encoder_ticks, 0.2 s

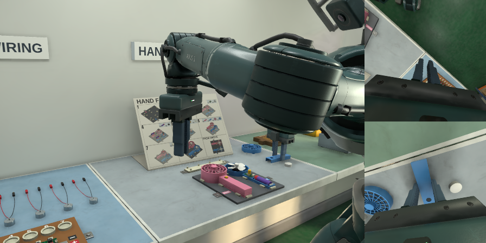R joints 95 96 -125 129 -111 67 160, 265 -387 16, 0 0 -100, -84 54 0, 32. L joints 107 73 -93 117 100 -99 44, 380 328 233, 1 0 -100, 0 100 0, 12. Torso joints 384. Base. Camera 120 847 417, 44 -88 -21, -89 -45 1
3126,3139,626,3516,790,2811,3874,32,3264,2883,987,3380,3185,922,2551,12,384,0,0,2048

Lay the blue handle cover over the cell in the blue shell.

3131,3148,641,3526,800,2830,3846,28,3264,2884,987,3380,3185,922,2551,12,384,0,0,2048
